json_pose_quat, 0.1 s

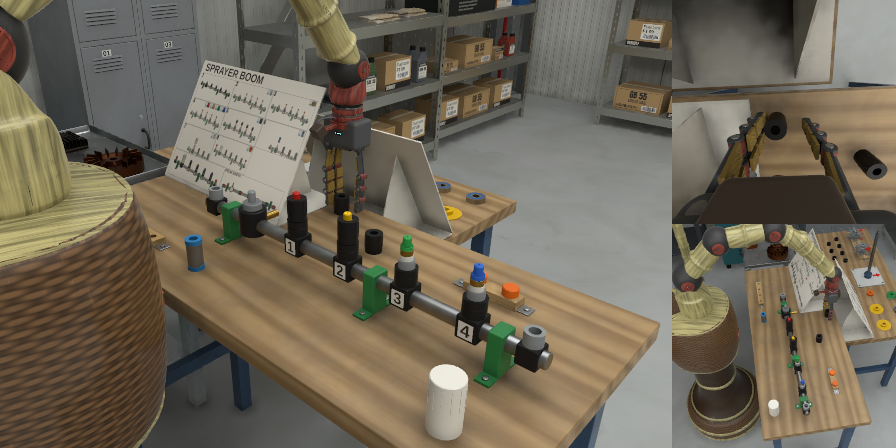R 679 195 37, -1 0 -100, 21 -98 0, 58. Base. Camera -4 -799 558, 50 75 -43, 83 -55 0
{"arm": {"position": [0.679, 0.195, 0.037], "rotation": [0.001, 0.994, 0.107, -0.004], "gripper": 0.058}, "base": [0.000, 0.000, 0.000]}

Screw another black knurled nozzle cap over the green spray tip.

{"arm": {"gripper": 0.018}}
